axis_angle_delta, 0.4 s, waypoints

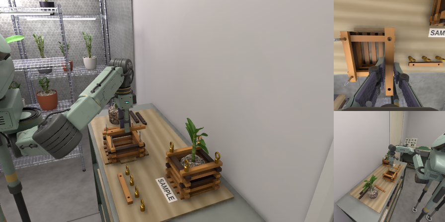R 592 -60 989, 1 -5 -100, 0 -100 5, 17. Base. Camera 396 -921 1454, 37 84 -41, 92 -39 2

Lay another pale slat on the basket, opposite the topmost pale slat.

position: -0.3 -0.1 -0.3; rotation: 0.22 0.82 -0.53 0.7; gripper: 0.9
base: 0.0 0.0 0.0
